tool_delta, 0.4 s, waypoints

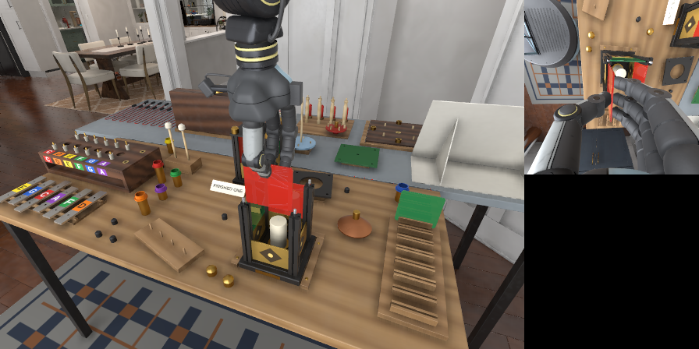R -3 253 445, 4 99 10, 38 -11 92, 0, tips 0 -11 175, 30 9 178, 0 9 177, -30 9 177. Base. Camera 541, -2 53 85, 100 4 0

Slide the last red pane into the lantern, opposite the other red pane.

R500498508t500527484i500486493m500486493r500486494 B500500500
